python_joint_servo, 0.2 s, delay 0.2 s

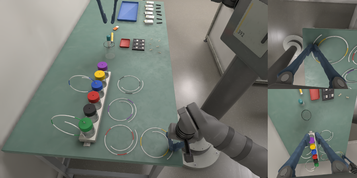R joints 95 37 -76 62 137 -136 4, 650 -334 1093, -1 0 -100, -95 31 0, 20. L joints 47 48 -58 107 102 -117 -26, 479 259 812, 0 0 -100, 90 -43 0, 0. Camera 727 450 1490, -18 -61 -77, -97 24 3
right.servo_j([1.655, 0.650, -1.328, 1.086, 2.388, -2.379, 0.067])
right.gripper.move(0.020)
left.servo_j([0.812, 0.839, -1.013, 1.873, 1.777, -2.036, -0.460])
left.gripper.move(0.000)

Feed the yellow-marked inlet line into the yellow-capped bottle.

right.gripper.move(0.021)
left.servo_j([0.809, 0.834, -1.030, 1.916, 1.779, -2.051, -0.266])
left.gripper.move(0.013)
